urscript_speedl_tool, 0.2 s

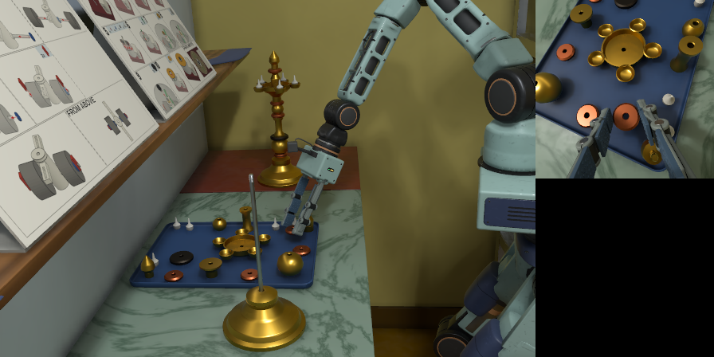R 22 581 1220, -46 86 -23, -46 -1 89, 40. Base. Camera 630, -3 36 93, 100 7 0

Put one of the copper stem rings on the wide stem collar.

speedl(in_tool([0.133, -0.021, -0.187, 0.00, -0.02, -0.04]), a=5)
rq_move(198)
set_base([0.000, 0.000, 0.00])
